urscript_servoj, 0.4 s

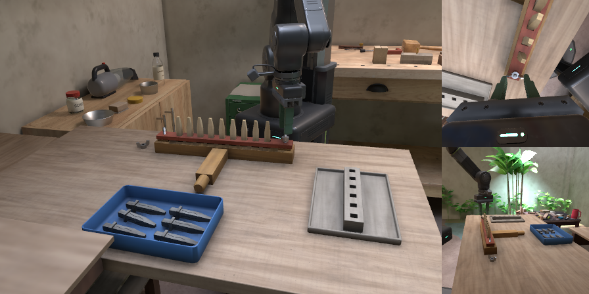R joints -45 23 111 0 46 -93, 353 202 97, 0 0 -100, -67 -75 0, 36. Torso joints 462. Base. Camera 1161 692 469, -68 -61 -41, -65 76 -4
servoj([-0.7865, 0.4082, 1.9324, 0.0019, 0.7991, -1.6272])
rq_move(173)
set_torso([0.462])
set_base([0.000, 0.000, 0.0000])

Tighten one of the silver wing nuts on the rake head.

servoj([-0.7851, 0.4182, 1.9311, 0.0009, 0.7935, -2.5605])
set_base([0.000, 0.000, -0.0001])
